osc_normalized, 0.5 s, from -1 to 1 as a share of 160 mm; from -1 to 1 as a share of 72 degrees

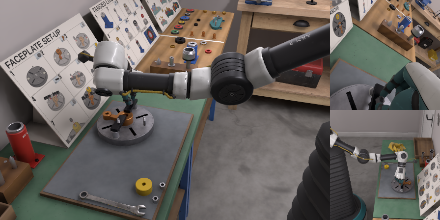R 475 -546 92, 0 0 -100, -60 -80 0, 4, tips 16 34 125, 16 60 126, 7 45 63, -10 43 56, -22 41 51. Base. Camera 520 268 633, -15 -80 -58, -98 19 0

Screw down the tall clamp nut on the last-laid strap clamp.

[-0.011, -0.001, 0.000, 0.003, 0.002, 0.664, 0.82, -0.007, -0.025, -0.004, -0.007, 0.023, -0.005, 0.000, -0.019, 0.026, 0.001, -0.008, 0.017, 0.004, -0.019, 0.020, 0.000, 0.000, 0.000]
